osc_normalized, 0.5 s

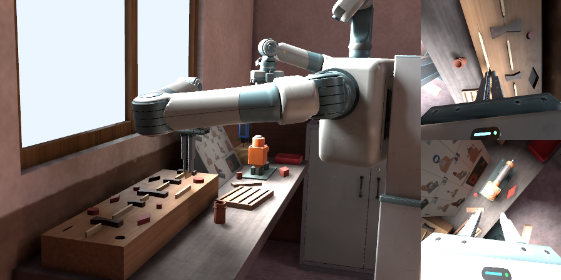R 543 -421 289, 0 0 -100, -73 -68 0, 56. L 540 150 154, 1 -4 -100, 99 15 0, 6. Base. Camera -373 1515 528, 51 -84 -17, -85 -52 2

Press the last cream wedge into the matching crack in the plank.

[0.000, 0.002, 0.001, 0.000, 0.000, 0.000, 0.13, 0.043, 0.750, 0.002, -0.017, -0.003, 0.039, 1.00, 0.000, 0.000, 0.000]
